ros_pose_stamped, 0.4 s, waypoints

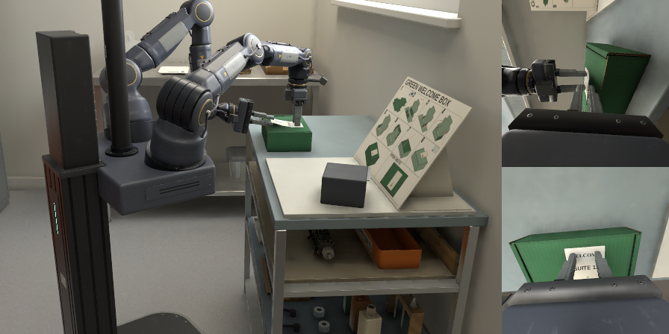R 642 55 83, 1 0 -100, -52 -85 0, 36. L 544 82 93, 88 -43 -19, -16 11 -98, 10. Base. Camera -540 -1325 554, 55 77 -34, 82 -58 2
right_pose: {position: {x: 0.6422, y: 0.0547, z: 0.0828}, orientation: {x: 0.962, y: -0.272, z: 0.003, w: 0.001}}
right_gripper: {position: 0.0356}
left_pose: {position: {x: 0.5441, y: 0.0821, z: 0.0926}, orientation: {x: -0.401, y: 0.661, z: -0.533, w: 0.344}}
left_gripper: {position: 0.0100}
base: {forward: 0.0000, left: 0.0000, turn_left: 0.000}

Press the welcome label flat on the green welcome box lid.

right_pose: {position: {x: 0.6420, y: 0.0552, z: 0.0785}, orientation: {x: 0.962, y: -0.271, z: 0.002, w: 0.000}}
left_pose: {position: {x: 0.5268, y: 0.1150, z: 0.1129}, orientation: {x: -0.401, y: 0.660, z: -0.534, w: 0.345}}
base: {forward: 0.0000, left: -0.0005, turn_left: 0.001}
